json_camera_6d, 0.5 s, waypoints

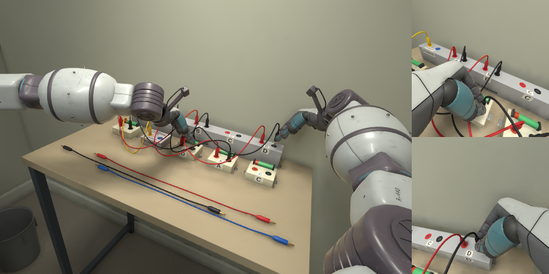R 264 -7 824, -64 55 53, 39 -36 85, 0, tips 19 46 153, 24 71 156, 9 56 78. L -55 3 828, 53 69 49, 29 39 -87, 0, tips 19 -45 153, 24 -70 156, 9 -56 78. Base. Camera 483, 11 -87 -48
{"right": {"position": [0.264, -0.007, 0.824], "rotation": [-0.661, -0.750, -0.016, 0.389, -0.360, 0.848], "gripper": 0.000, "thumb": [0.019, 0.046, 0.153], "index": [0.024, 0.071, 0.156], "middle": [0.009, 0.056, 0.078]}, "left": {"position": [-0.055, 0.003, 0.828], "rotation": [0.798, -0.602, -0.004, 0.293, 0.395, -0.871], "gripper": 0.000, "thumb": [0.019, -0.045, 0.153], "index": [0.024, -0.070, 0.156], "middle": [0.009, -0.056, 0.078]}, "base": [0.000, 0.000, 0.000]}

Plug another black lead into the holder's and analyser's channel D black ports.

{"right": {"position": [0.263, 0.004, 0.830], "rotation": [-0.661, -0.750, -0.009, 0.398, -0.361, 0.844], "gripper": 0.000, "thumb": [0.022, 0.055, 0.151], "index": [0.026, 0.061, 0.153], "middle": [0.009, 0.056, 0.078]}, "left": {"position": [-0.056, 0.013, 0.834], "rotation": [0.798, -0.603, -0.005, 0.292, 0.393, -0.872], "gripper": 0.000, "thumb": [0.023, -0.059, 0.149], "index": [0.027, -0.056, 0.151], "middle": [0.009, -0.056, 0.079]}, "base": [0.000, 0.000, 0.000]}
